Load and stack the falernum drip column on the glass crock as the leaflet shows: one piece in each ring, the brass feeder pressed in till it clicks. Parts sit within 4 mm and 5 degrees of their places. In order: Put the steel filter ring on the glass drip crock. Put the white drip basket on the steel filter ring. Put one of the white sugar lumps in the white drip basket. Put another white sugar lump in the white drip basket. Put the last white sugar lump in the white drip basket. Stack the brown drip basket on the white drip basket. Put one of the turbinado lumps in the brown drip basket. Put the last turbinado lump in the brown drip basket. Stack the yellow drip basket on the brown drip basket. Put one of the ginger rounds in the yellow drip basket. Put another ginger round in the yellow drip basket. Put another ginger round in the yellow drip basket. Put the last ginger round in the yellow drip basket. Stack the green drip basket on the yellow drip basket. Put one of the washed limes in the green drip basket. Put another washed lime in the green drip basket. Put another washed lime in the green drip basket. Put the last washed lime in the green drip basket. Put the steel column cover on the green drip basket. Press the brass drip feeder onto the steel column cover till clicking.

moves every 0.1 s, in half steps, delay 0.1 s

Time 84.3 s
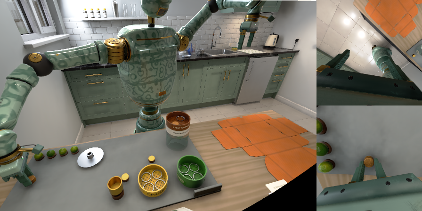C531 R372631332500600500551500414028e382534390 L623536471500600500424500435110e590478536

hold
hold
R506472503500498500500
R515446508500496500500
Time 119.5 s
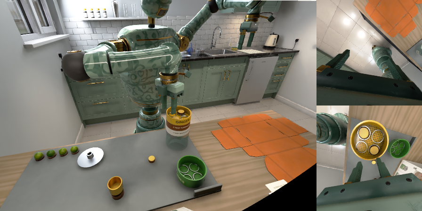C531 R507581374501600500564500423042e436528361 L623536471500600500424500435110e589478536

R437520449500536503500
R437522449500536503500
R437522449500536500500
R437520449500536500500
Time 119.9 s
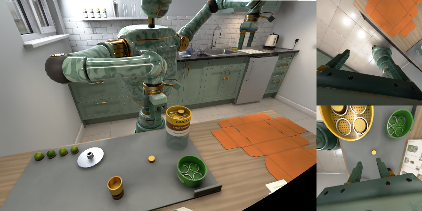C531 R492586363500600500540500408042e421531364 L623536471500600500424500435110e589478536

R437520449499536501500
R436520448499536501500
R437520449500536500500
R438520451499536499500
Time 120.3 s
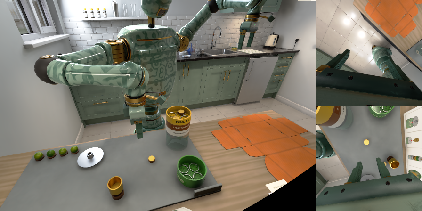C531 R478591351500600500513500401042e408533368 L623536471500600500424500435110e589478536

R438522451500536500500
R437524449499538501500
R441530454499536501500
R447536457500536500500
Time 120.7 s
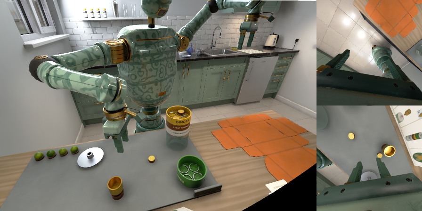C531 R464596340500600500484500401042e401534373 L623536471500600500424500435110e589478536

R455552463500536500500
R462564470500534500500
R477560483500526500500
R490548493497516500500
